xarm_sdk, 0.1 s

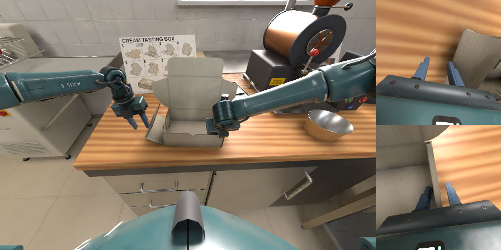R 516 -136 22, 52 -17 -84, -2 -98 19, 36. L 523 193 44, 2 -19 -98, -5 -98 19, 43. Base. Head 0 44. Camera 108 1 437, 73 0 -69, 0 -100 0
right.set_servo_cartesian([515.9, -135.9, 22.3, 167.1, -30.9, 5.6])
right.set_gripper_position(279)
left.set_servo_cartesian([522.6, 193.3, 44.2, 169.2, -1.5, -2.4])
left.set_gripper_position(334)
base.move(0.0, 0.0, 0.0)
head.move(0.1, 43.6)

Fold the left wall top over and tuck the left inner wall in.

right.set_servo_cartesian([518.6, -139.3, 7.7, 165.9, -31.4, 5.6])
right.set_gripper_position(280)
left.set_servo_cartesian([522.9, 174.3, 53.6, 159.8, -5.3, -0.9])
left.set_gripper_position(347)
base.move(0.0, -0.1, 0.0)
head.move(0.2, 43.5)
